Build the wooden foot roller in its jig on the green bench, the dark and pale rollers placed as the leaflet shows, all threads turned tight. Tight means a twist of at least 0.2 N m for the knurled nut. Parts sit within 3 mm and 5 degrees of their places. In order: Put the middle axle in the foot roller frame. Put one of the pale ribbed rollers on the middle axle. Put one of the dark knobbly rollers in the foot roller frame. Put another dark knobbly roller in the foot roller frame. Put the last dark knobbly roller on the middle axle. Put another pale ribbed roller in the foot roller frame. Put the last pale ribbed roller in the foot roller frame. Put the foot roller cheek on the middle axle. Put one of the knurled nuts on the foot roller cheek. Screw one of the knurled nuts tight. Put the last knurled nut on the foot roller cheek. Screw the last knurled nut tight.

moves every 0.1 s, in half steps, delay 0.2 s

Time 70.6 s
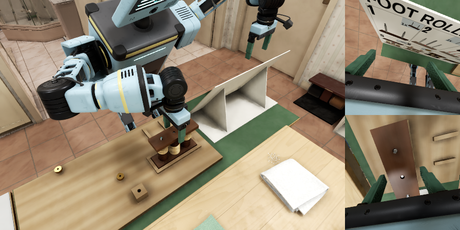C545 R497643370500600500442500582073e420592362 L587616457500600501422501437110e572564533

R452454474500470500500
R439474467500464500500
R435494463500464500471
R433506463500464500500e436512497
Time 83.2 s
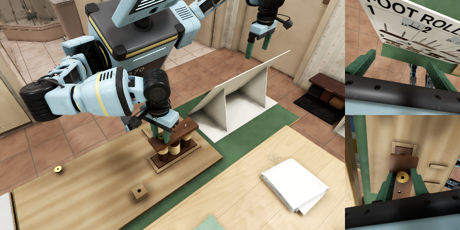C545 R486640362500600500411500546036e409593361 L587616457500600501422501437110e572564533

R500500500500394500500
R500500500500394500500
R500500500502392500500e498508498
R500500500502394500500
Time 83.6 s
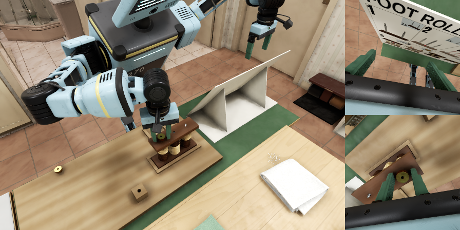C545 R486640362500600500405500467036e409595360 L587616457500600501422501437110e572564533

R500500500500394498500
R500502500500402500500e502504500
R500500500500438500500
R500498500
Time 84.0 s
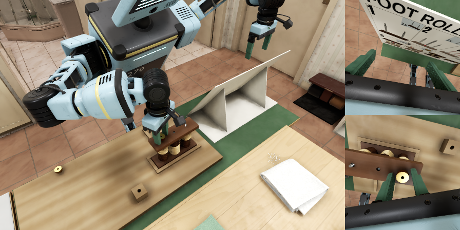C545 R486640362501600501458501409036e409598360 L587616457500600501422501437110e572563533

hold
R500502500500500500464
hold
R500500500
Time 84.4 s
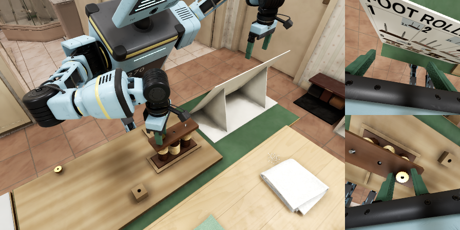C545 R486640362501600501475501403035e409597360 L587616457500600500422501437110e572564533

hold
R500500500500508500500
R500500500500546500500
R500500500500586500500
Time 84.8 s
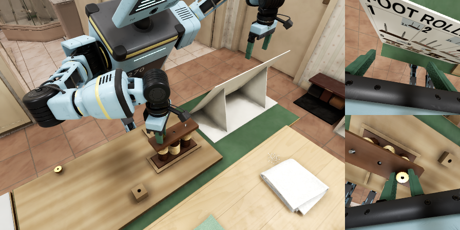C545 R486640362501600501474501403025e409597360 L587616457500600501422501437110e572564533

R500500500500604502500
R500500500500606502500e498488502
R500500500500606502500
R500500500500608502500
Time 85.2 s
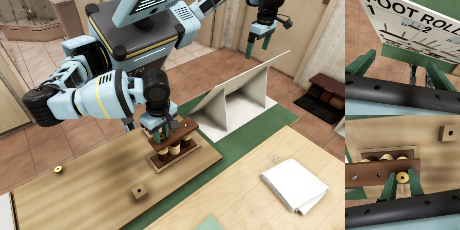C545 R486640362501600501422501438025e409597360 L587616457500600501422501437110e572564533

R500500500500608502500e498490502
R500500500500608502500
R500500500500608502500
R500500500500606502500e502484504
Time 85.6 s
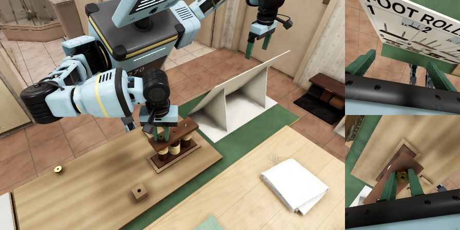C545 R486640362501600501401501514025e409595360 L587616457500600501422501437110e572564533

R500500500500608502500
R500500500500608502500
R500500500500606502500
R500500500502608502500e498484504
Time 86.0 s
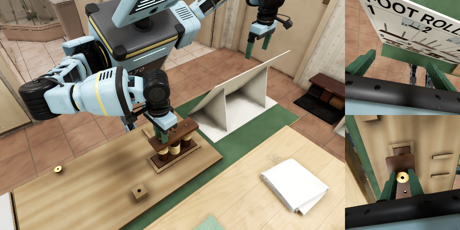C545 R486640362501600500443500582025e409592361 L587616457500600501422501437110e572564533

R500500502502608502500
R498500502500608502500
R500500502500606500500
R500500500502608500500
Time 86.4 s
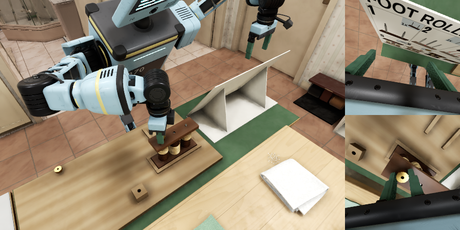C545 R486640362500600500521500598025e409589362 L587616457500600501422501437110e572564533

R500500500502608500500e498486504
R500500500500606500500
R500500500500606500500
R500500500502608500500e500488504
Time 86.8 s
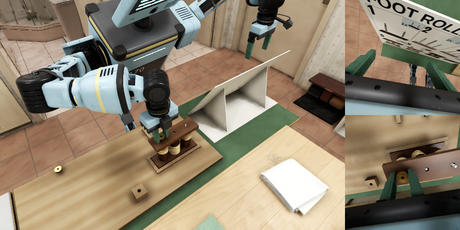C545 R486640362500600501586499552025e409587362 L587616457500600501422501437110e572564533

R500500500500608500500
R500500500500608500500
R500500500500608502500e501484506
R500500500500608502500
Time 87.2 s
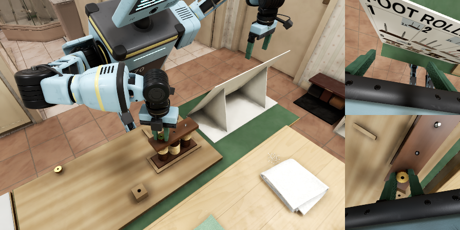C545 R486640362501600501596499473025e408584363 L587616457500600501422501437110e572564533

R500500500500606500500e501480508
R500500500500600502500
R500500500502562502500
R500500500502522500500
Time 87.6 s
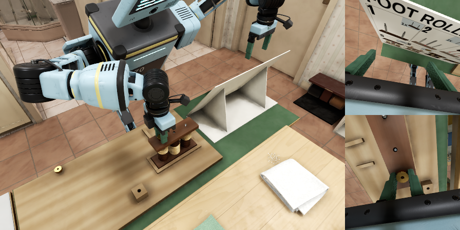C545 R486640362501600500547500412025e408581365 L587616457500600501422501437110e572564533

hold
hold
R500500500500500500511
hold
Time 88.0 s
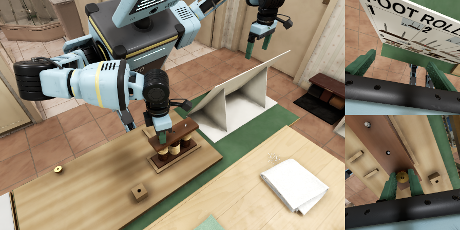C545 R486641362501600500530500404025e409579365 L587616457500600501422501437110e572564533

hold
R500500500502498500500
R500500500502492500500
R500500500500454500500
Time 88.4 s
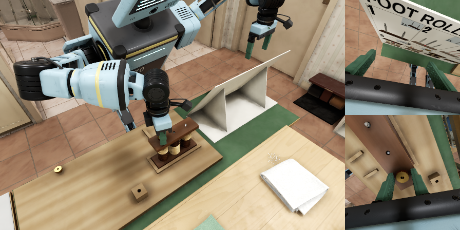C545 R486640362501600500530500405036e409579365 L587616457500600501422501437110e572564533

R500500500500414500500
R500500500500396500500e500510496
R500500500500394498500
R500500500500392498500
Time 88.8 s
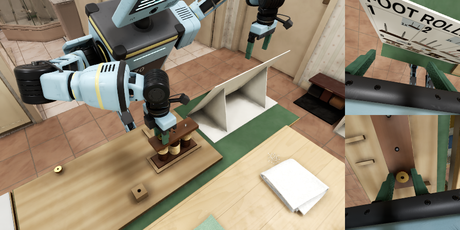C545 R486640362500600501568500426036e409582364 L587616457500600501422501437110e572564533

R500500500500392500500
R500500500500394500500e502512496
R500500500500394498500
R500500500500392498500
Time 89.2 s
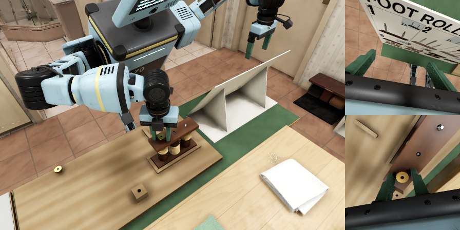C545 R486640362500600501600500499036e409585363 L587616457500600501422501437110e572564533

R500500498500392500500e500512496
R500500500500392500500
R500500500500392498500
R500500500500394500500e500508498
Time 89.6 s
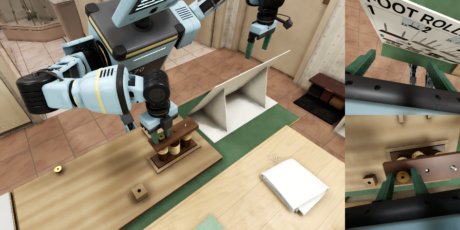C545 R486640362500600501569499572036e409588362 L587616457500600501422501437110e572564533

R500500500500394500500
R500500500500392498500
R500500500500392498500
R500500500500394500500e500508498
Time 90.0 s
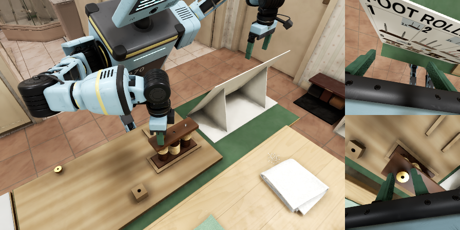C545 R486640362500600501494499600036e409590361 L587616457500600501422501437110e572564533

R500500500500394500500
R500500500500392500500
R500500500500392500500e498508498
R500500500500392500500
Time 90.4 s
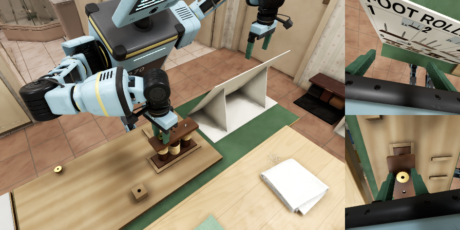C545 R486640362500600501424500564036e409593361 L587616457500600500422501437110e572564533

R500500500500392500500
R500500500500392500500e498508498
R500500500500394500500
R500500500502394500500
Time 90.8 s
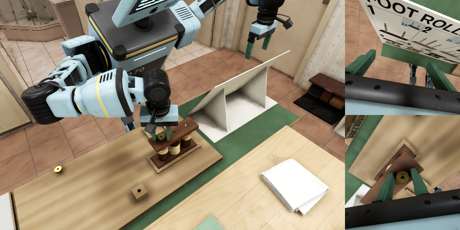C545 R486640362500600500401500488036e409595360 L587616457500600501422501437110e572564533

R500500500502392500500e500504500
R500500500500392498500
R500498500500400498500
R500498500500438500500
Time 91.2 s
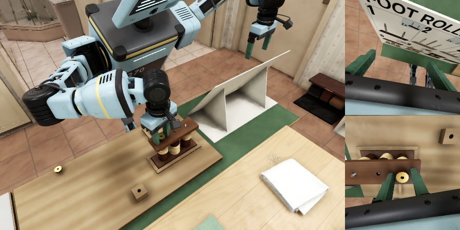C545 R486640362500600501441501419036e410596360 L587617457500600501422501437110e572564533

hold
hold
R500500500500500500464
hold
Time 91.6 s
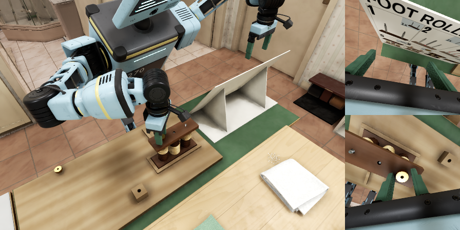C545 R486640362500600501475501403036e410598360 L587616457500600500422501437110e572564533

hold
hold
R500500500500508500500
R500500500500546500500
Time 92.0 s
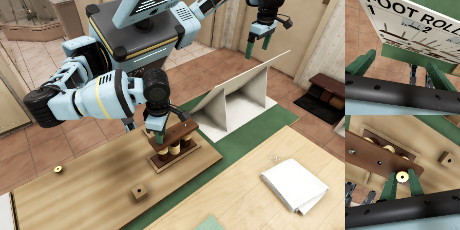C545 R486640362500600501475501403025e410598360 L587616457500600501422501437110e572564533

R500500500500586500500e500488502
R500500500500604500500
R500500500500608500500
R500500500500608502500
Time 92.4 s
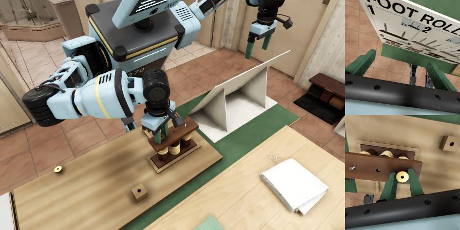C545 R486640362501600501436501423025e409597360 L587616457500600500422501437110e572564533

R500500500500606502500e498488502
R500500500500606502500
R500502500500608502500
R500500500500608502500e498490502
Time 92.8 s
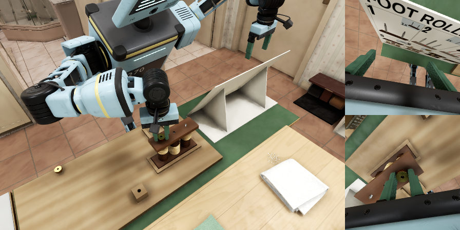C545 R486640362501600501400501493025e409595360 L587616457500600501422501437110e572564533

R500500500500606502500
R500500500500608502500
R500502500500608502500e498484504
R500502500502608502500
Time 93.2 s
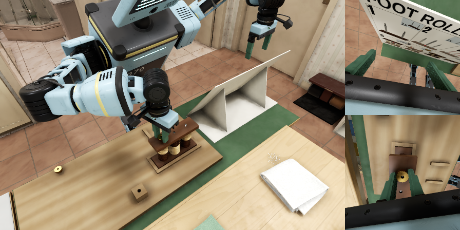C545 R486640362501600500427500569025e409593361 L587616457500600501422501437110e572564533

R500502500502606502500
R500500500500606502500
R500500500500608502500
R500500500500608500500e498486504
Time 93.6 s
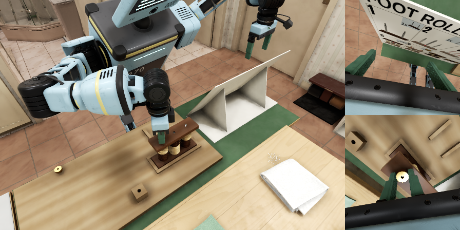C545 R486640362500600500500500600025e409590361 L587616457500600501422501437110e572564533

R500500500500608500500
R500500500502608500500
R500500500502608500500e498486504
R500500500500608500500
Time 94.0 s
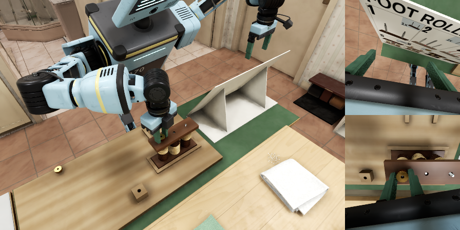C545 R486640362500600500573500568025e409588362 L587616457500600501422501437110e572564533

R500500500500608500500
R500500500500608500500e498488504
R500500500500606500500
R500500500500608500500e501484506
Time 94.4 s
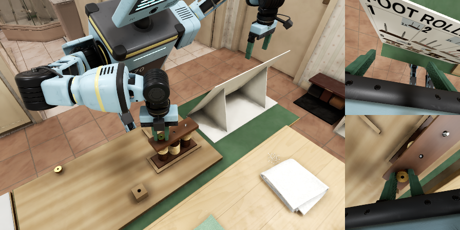C545 R486640362501600501600499493025e408585363 L587616457500600501422501437110e572564533

R500500500500608502500
R500500500502606502500e503480508
R500500500502600500500
R500500500500562500500
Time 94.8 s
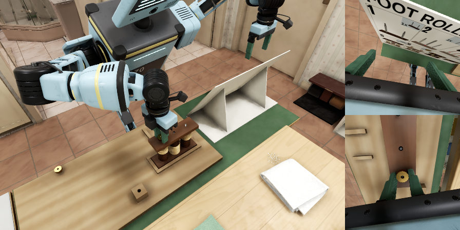C545 R486640362501600500563500422025e408582364 L587616457500600501422501437110e572564533

hold
hold
hold
R500500500500500500511
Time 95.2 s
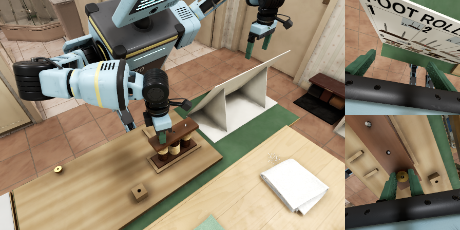C545 R486640362501600500530500405025e408580365 L587616457500600501422501437110e572564533

hold
hold
hold
R500500500500476500500
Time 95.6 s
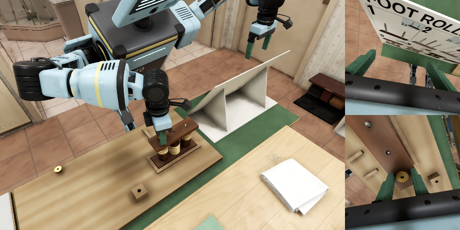C545 R486640362501600500530500405036e408580365 L587616457500600501422501437110e572564533

R500500500500434500500
R500502500500404500500
R500502500500394500500e501516494
R500500500500392500500
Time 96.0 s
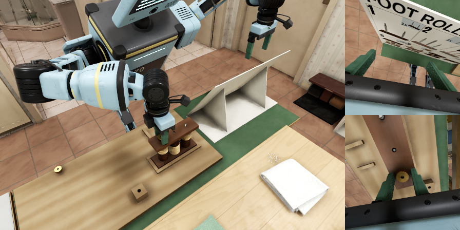C545 R486640362501600501560500420036e408581364 L587616457500600501422501437110e572564533

R500498500500392500500
R500500500500392500500e500512496
R500500500500392498500
R500500500500394498500
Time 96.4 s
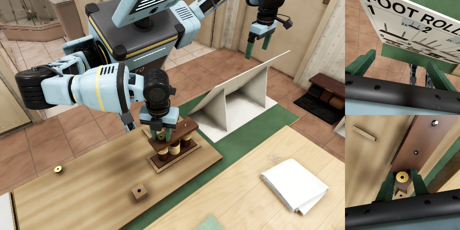C545 R486640362500600501599500489036e409585363 L587616457500600501422501437110e572564533

R500502500500394500500e500512496
R500502500500394500500
R500500500500392500500
R500500500500392500500e500508498
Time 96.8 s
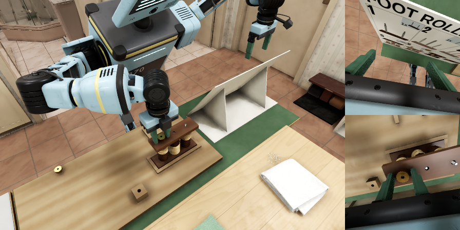C545 R486641362500600501576499564036e408588362 L587616457500600500422501437110e572564533

R500500500500394498500
R500500500500394498500
R500500500500394500500
R500500500500392500500e502508498
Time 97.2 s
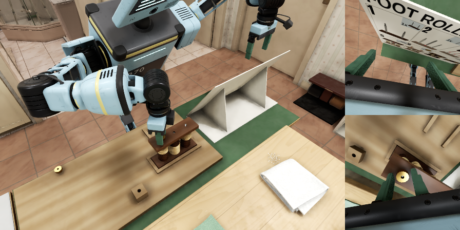C545 R486640362500600501506499600036e409590361 L587616457500600501422501437110e572564533

R500500500500392500500
R500500500500394500500
R500502500500394500500e502510498
R500500498500392500500
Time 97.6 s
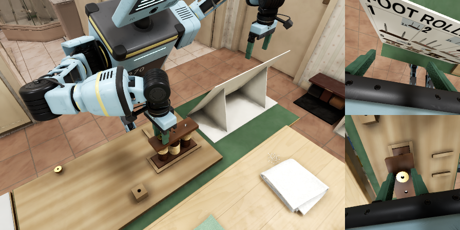C545 R486641362500600500431500572036e409592361 L587616457500600501422501437110e572564533

R500500500502392500500e498508498
R500500500502394498500
R500500500500394498500
R500500500500394500500e504504500
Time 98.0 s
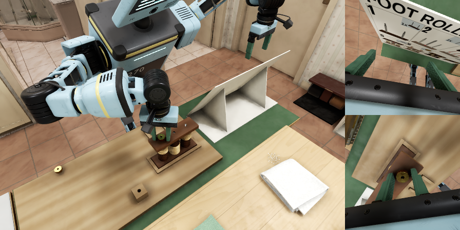C545 R486640362500600501400500499036e409595360 L587616457500600500422501437110e572564533

R500500500500392500500
R500500500500392500500
R500500500500394500500
R500500500500418498500e502500500
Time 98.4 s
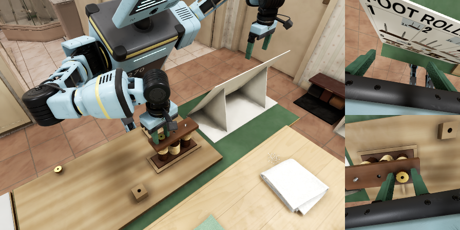C545 R486640362500600501432501426036e409597360 L587616457500600500422501437110e572564533

R500502500500460500500
R500500500
R500500500500500500500
R500500500500500500464
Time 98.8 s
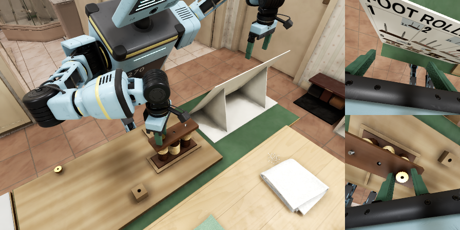C545 R486641362500600501474501403036e409597360 L587616457500600501422501437110e572564533

hold
hold
hold
hold
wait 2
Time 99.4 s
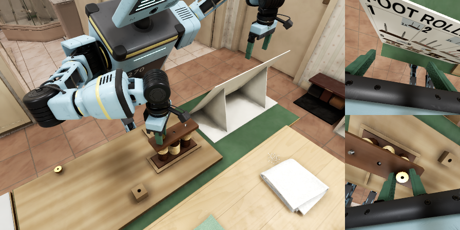C545 R486641362500600501474501403026e410597360 L587616457500600501422501437110e572564533

hold
R500500500500526500500
R500500500500568500500
R500500500500596500500
R500500500500606500500
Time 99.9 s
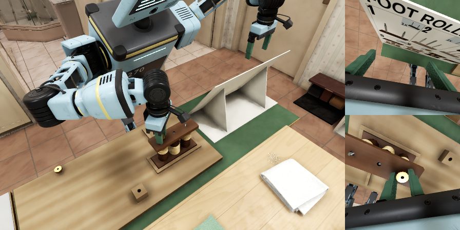C545 R486641362500600501467501406025e410597360 L587616457500600501422501437110e572564533

R500500500500608502500e498488502
R500500500500608502500
R500500500500608502500
R500500500500608502500e498490502
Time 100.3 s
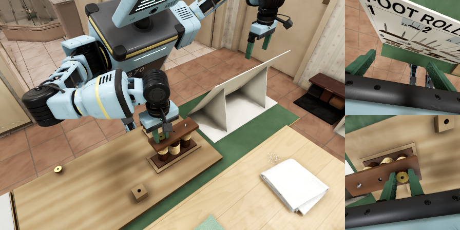C545 R486641362501600501410501456025e409596360 L587616457500600501422501437110e572564533

R500500500500608502500
R500500500500606502500
R500500500500606502500e502484504
R500500502500608502500
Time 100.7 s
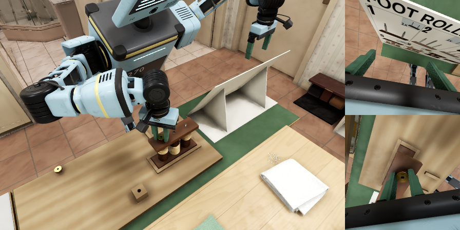C545 R486641362501600501407501536025e409594360 L587616457500600501422501437110e572564533

R500500502500608502500
R500500500500608502500
R500500500502608502500e502486504
R500500500502608502500
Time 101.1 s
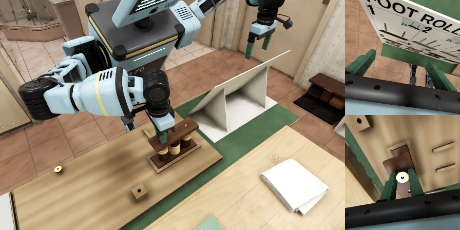C545 R486641362501600500462500592025e409592361 L587616457500600501422501437110e572564533

R500500500500608502500
R500500502500606500500
R500500500500606500500e498486504
R500500500502608500500
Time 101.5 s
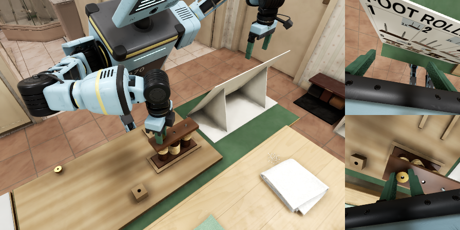C545 R486641362500600500541500591025e409589362 L587616457500600501422501437110e572564533

R500500500502608500500
R500500500502608500500
R500500500500606500500e501482506
R500500500500606500500
